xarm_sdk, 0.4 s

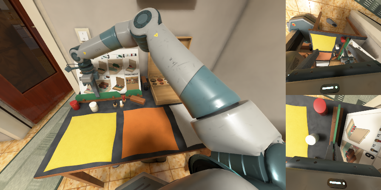R 683 26 45, 0 0 -100, 95 -30 1, 5. L 567 337 281, 1 -50 -87, 100 1 0, 128. Head -26 41. Camera 131 -34 459, 67 -33 -66, -43 -90 0
right.set_servo_cartesian([683.0, 25.6, 44.8, 179.7, 0.0, 72.5])
right.set_gripper_position(33)
left.set_servo_cartesian([566.6, 337.3, 281.2, -179.8, 30.0, 90.9])
left.set_gripper_position(850)
head.move(-25.8, 41.3)

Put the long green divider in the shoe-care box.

right.set_servo_cartesian([683.0, 24.4, 66.2, 179.8, 0.0, 72.5])
right.set_gripper_position(0)
left.set_servo_cartesian([566.5, 337.4, 281.2, -179.8, 30.0, 90.9])
